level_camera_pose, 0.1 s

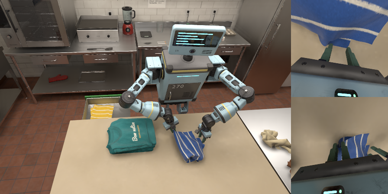R 253 1127 871, 34 94 3, 86 -32 40, 13. L 471 1152 816, 0 100 -1, -25 1 97, 43. Base. Camera 2004, 2 67 75, 100 -3 0
R563782468534594503586468540013 L618788454500600499475501597043 B500500500

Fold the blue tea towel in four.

R563782468534594503586468540006 L618789454
